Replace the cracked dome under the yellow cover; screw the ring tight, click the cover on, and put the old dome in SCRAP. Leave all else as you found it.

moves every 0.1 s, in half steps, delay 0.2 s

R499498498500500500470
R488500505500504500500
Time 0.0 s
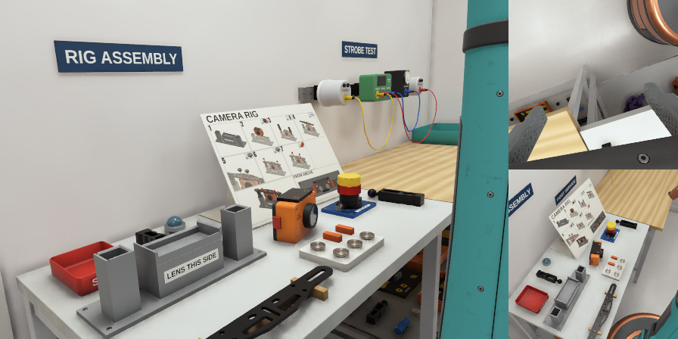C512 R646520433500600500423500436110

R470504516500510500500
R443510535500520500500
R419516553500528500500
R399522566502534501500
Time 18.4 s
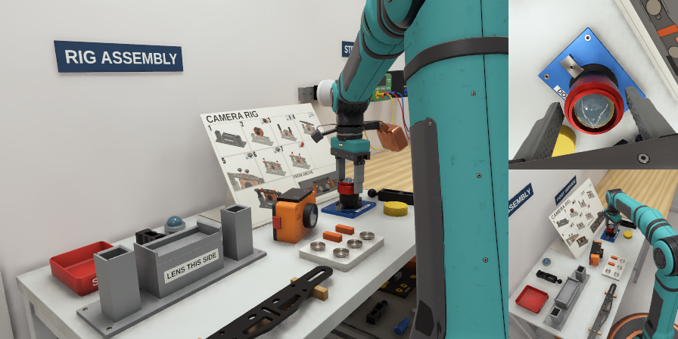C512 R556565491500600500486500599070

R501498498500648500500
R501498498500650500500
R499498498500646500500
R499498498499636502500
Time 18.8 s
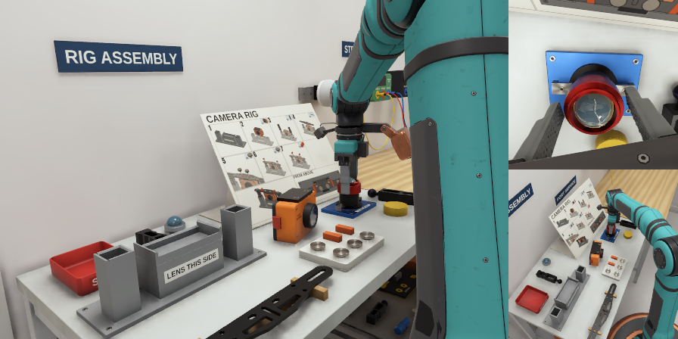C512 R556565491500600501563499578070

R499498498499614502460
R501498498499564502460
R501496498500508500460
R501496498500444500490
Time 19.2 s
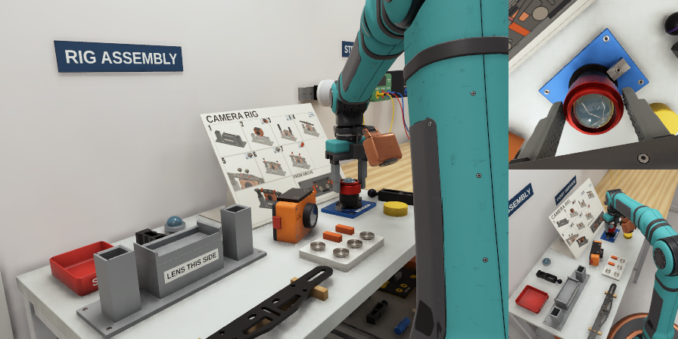C512 R556565491500600500596500528058

R501496498500396500490
R501496498500368500490
R499494498500354500500
R499494498500352500500
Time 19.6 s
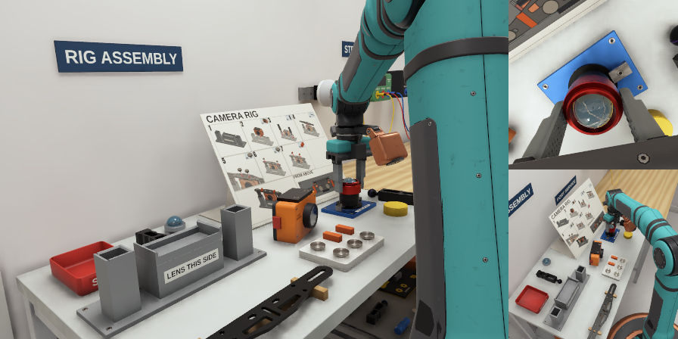C512 R556565491500600500579500561058

R499492498500350500500
R499492498500352500500
R499492496500352500500
R499490496500352500500
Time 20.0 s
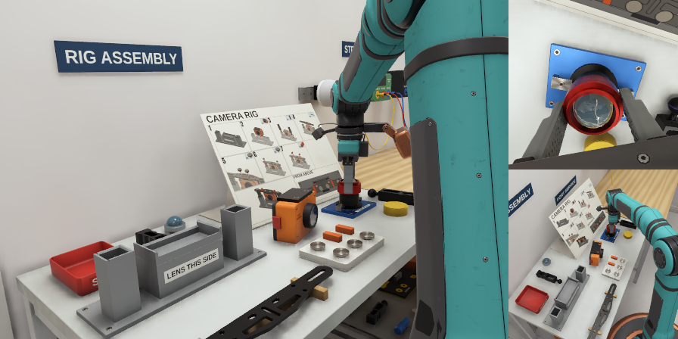C512 R557565491500600500520500598058

R499490496501350498500
R499490496501350498500
R499490496501350498500
R500490494500350500500
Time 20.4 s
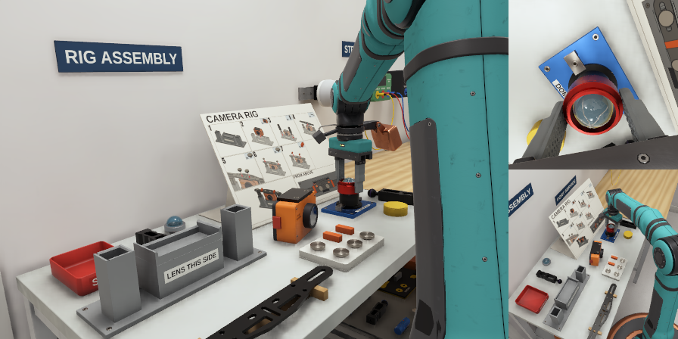C512 R556565492500600500435500576058

R500490494500352500500
R500490494500360500500
R500490494500374500500
R500490494500412500500
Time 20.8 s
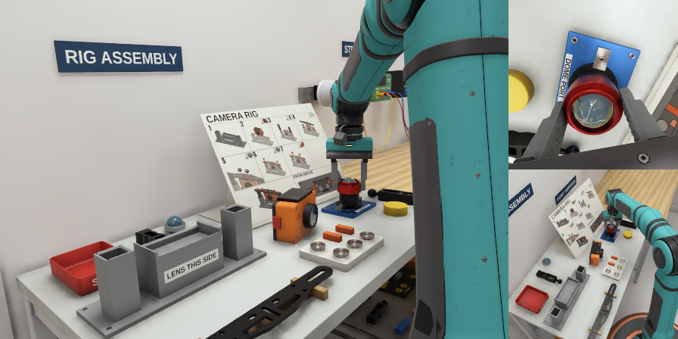C512 R556565492500600500400500505058

hold
hold
R500490494498494499500
hold
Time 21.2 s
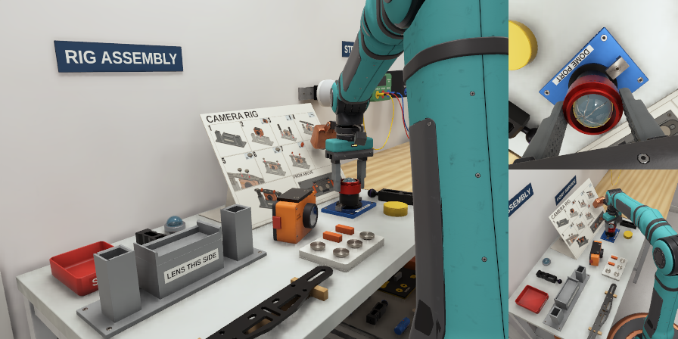C512 R556565492500600500405500468058

hold
hold
R502492494500524500512
R502492494500550500500
R502492494500588500500
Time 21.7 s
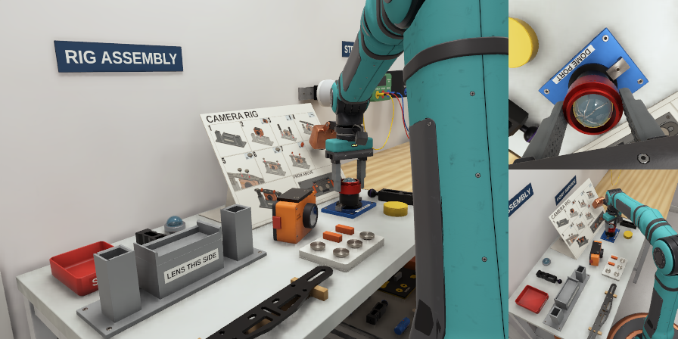C512 R556565492500600500406500467058

R501498498498616499500
R499500498498636499500
R499498498500644500500
R499498498500648500500
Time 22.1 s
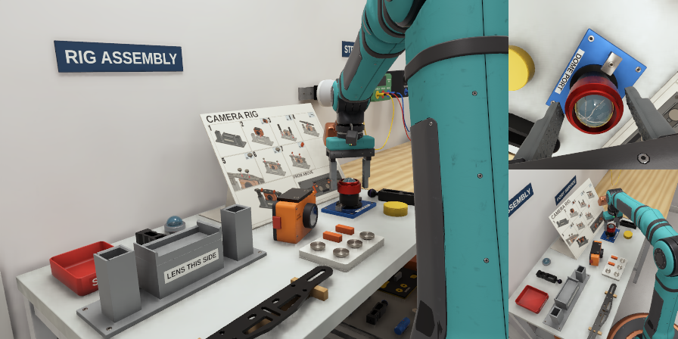C512 R556564491500600500401500513070

R499498498500648500500
R501498498500648500500
R501498498500648500500
R501498498500648500500
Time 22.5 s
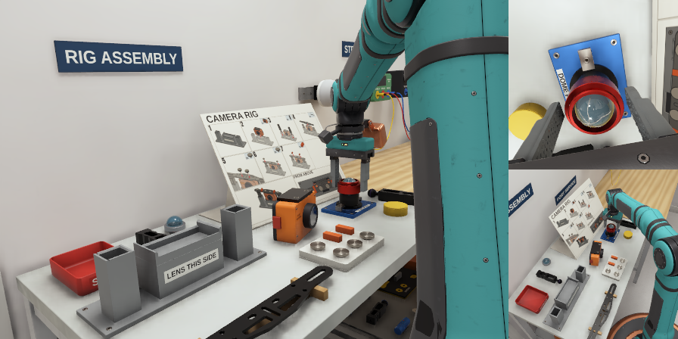C512 R556564491499600500440499580070

R501498498500648500500
R499498498498648499500
R499498498498648499500
R499498498498648499500
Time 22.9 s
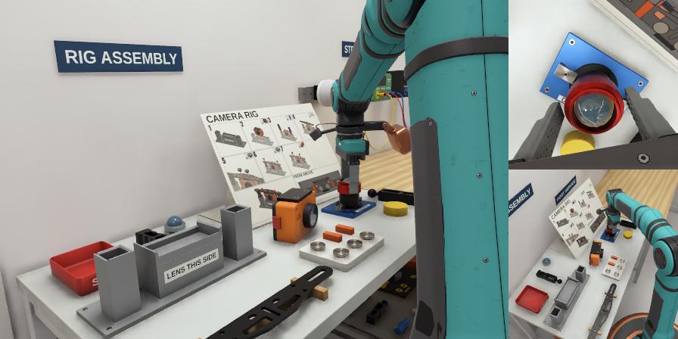C512 R556564491500600501507499600070

R501498498500646500500
R501498498500636500500
R501498498500614500460
R499498498500564500460
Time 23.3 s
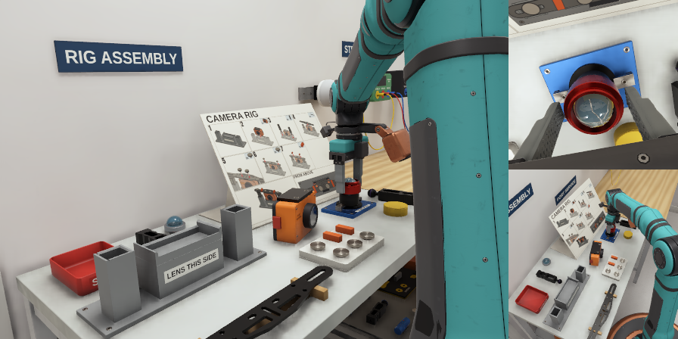C512 R556564491500600500583500556070

R499498498500508500460
R499496498500444500490
R501496498500396500490
R501496498500368500490
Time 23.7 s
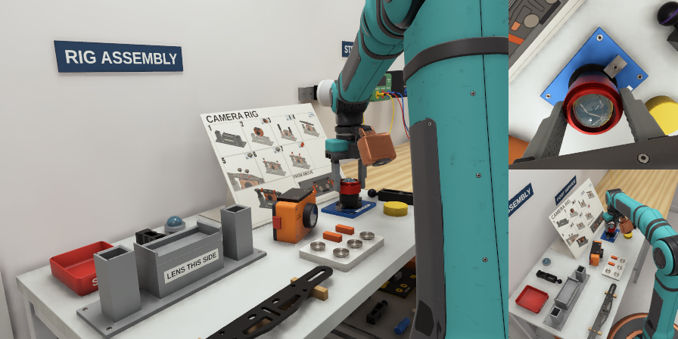C512 R556564491500600500597500524058

R499496498500356500500
R499494498500352500500
R499494496500350500500
R499492496500350500500
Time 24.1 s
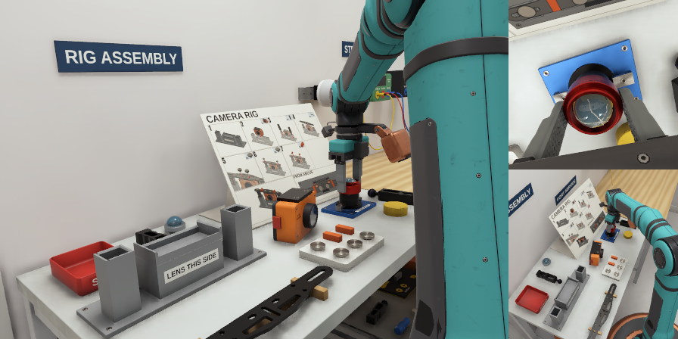C512 R556564491500600500566500575058

R499492496500350500500
R499492496500352500500
R499492496500352500500
R499490496500352500500
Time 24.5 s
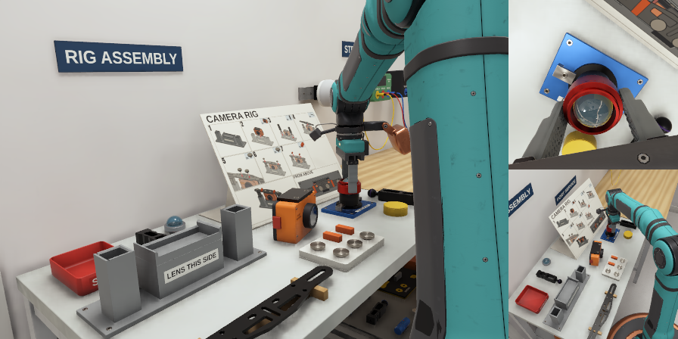C512 R556564491500600500480500598058

R499490496500350500500
R499490496500350500500
R500490494500352500500
R500490494500360500500
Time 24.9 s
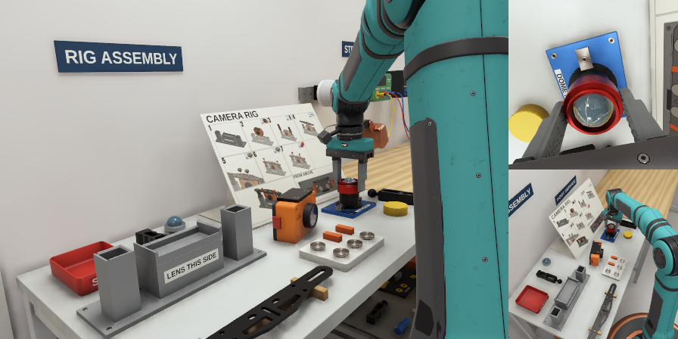C512 R556564492500600500415500553058

R500492494500374500500
R500492494500412500500
R500492494500450500500
hold
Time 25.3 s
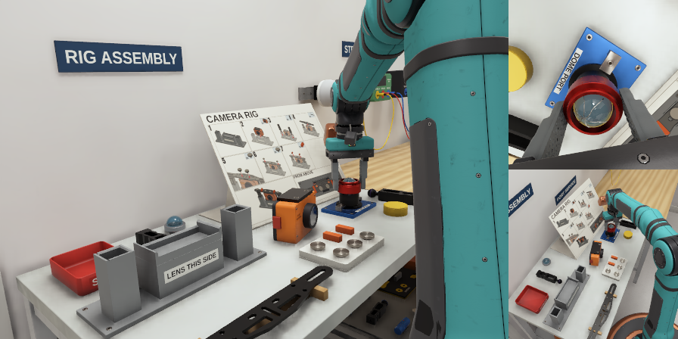C512 R556564491499600500402499481058

hold
hold
hold
R502492494501524498512
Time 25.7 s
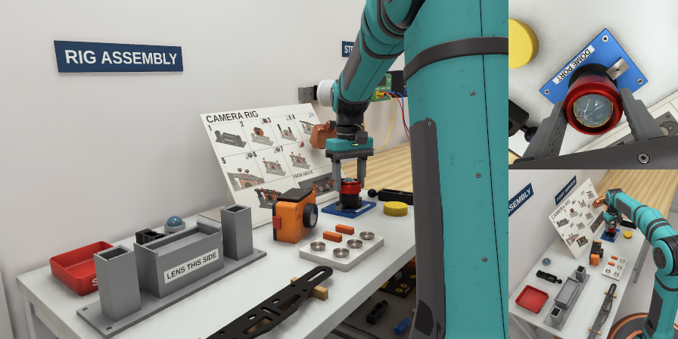C512 R556564491499600500406499467058

R502492494500550500500
R502492494500588500500
R500492494498618499500
R500492494498638499500
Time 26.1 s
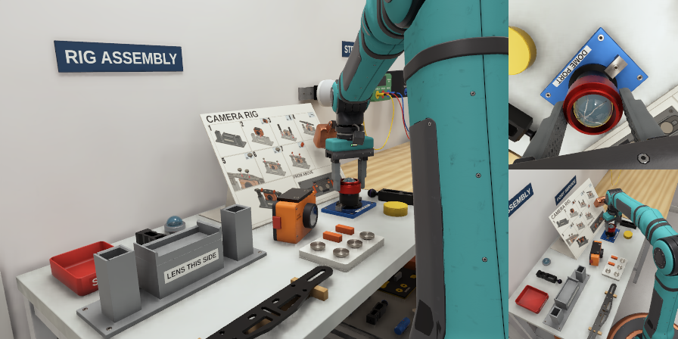C512 R556564491499600500401499486058

R500492494500648500500
R501494496500650500500
R500500500500648500500
R500500500498648499500
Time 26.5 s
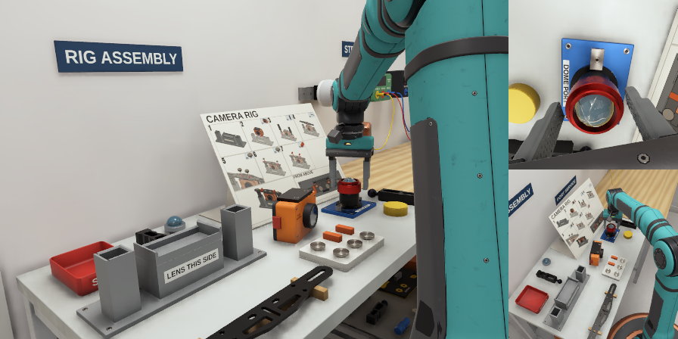C512 R556563491499600500419499559070

R500500500498648499500
R499498498500648500500
R499498498500648500500
R499498496500648500500
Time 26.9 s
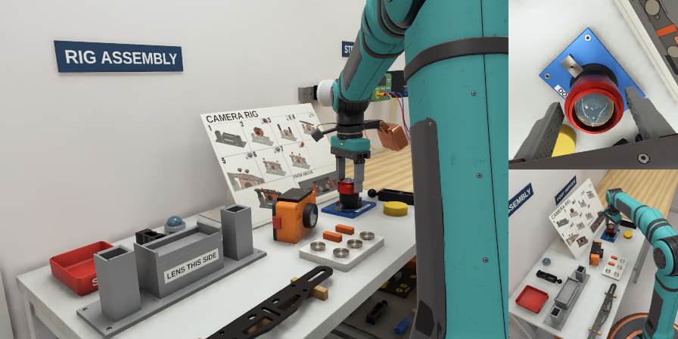C512 R556564491500600500477500597070

R501498498500648500500
R501498498500648500500
R501498498500646500500
R499498498500636500500
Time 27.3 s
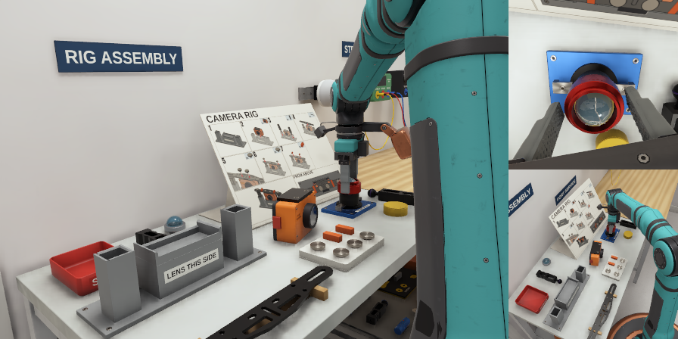C512 R556564491500600501563499578070

R499498498499614502460
R499498498499564502460
R501496498499508502460
R501496498500444500490
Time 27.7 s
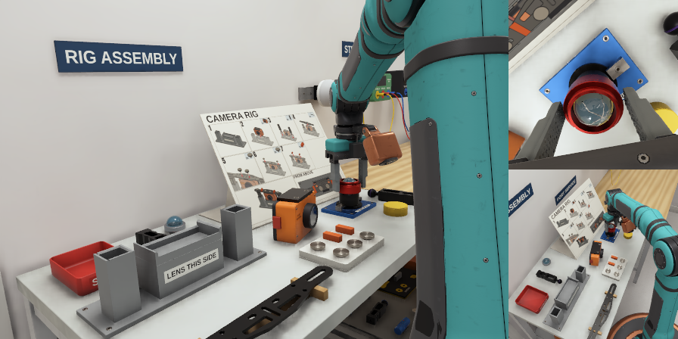C512 R556564491500600500597500524058

R501496498500396500490
R501496498498368499490
R499494498498356499500
R499494498498352499500
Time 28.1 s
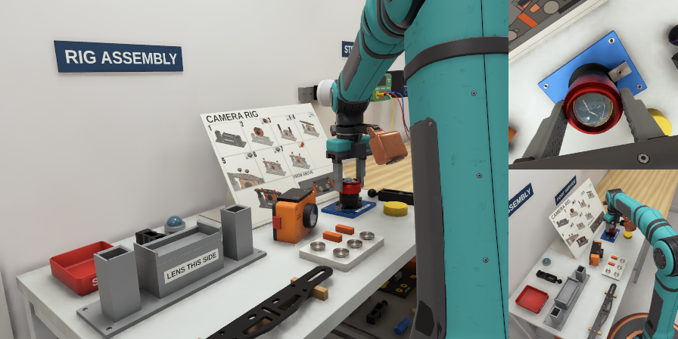C512 R556564491500600500579500561058

R499492498500350500500
R499492498500350500500
R499492496500350500500
R499490496500352500500
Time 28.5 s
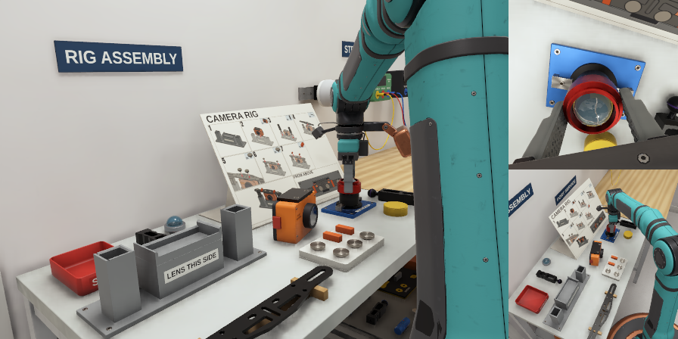C512 R557564491500600500521500598058

R499490496500352500500
R497490495500350500500
R497490495500350500500
R498490493500350500500
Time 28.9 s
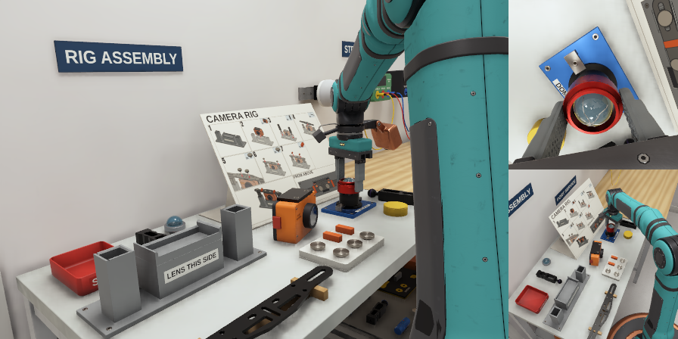C512 R556564492500600500435500576058

R500490494501352498500
R500490494501360498500
R500490494500374500500
R500490494500412500500
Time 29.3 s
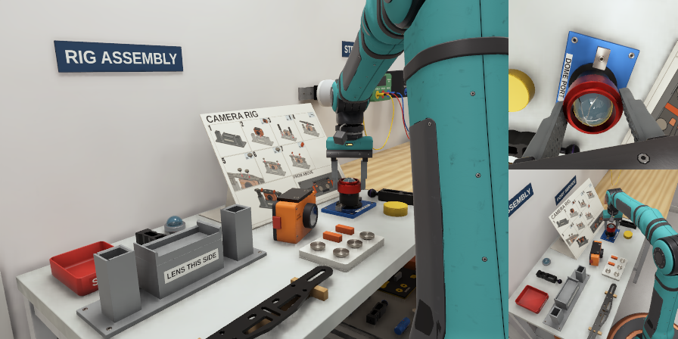C512 R556564492500600500401500515058

hold
hold
hold
hold
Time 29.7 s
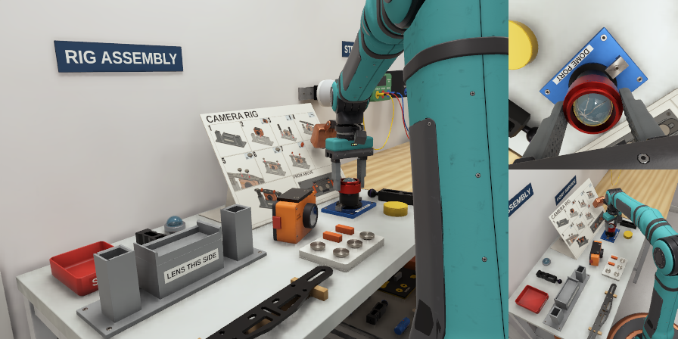C512 R556564492499600500405500469058

hold
R500492494500522500512
R500492494500548500500
R501494496500586500500
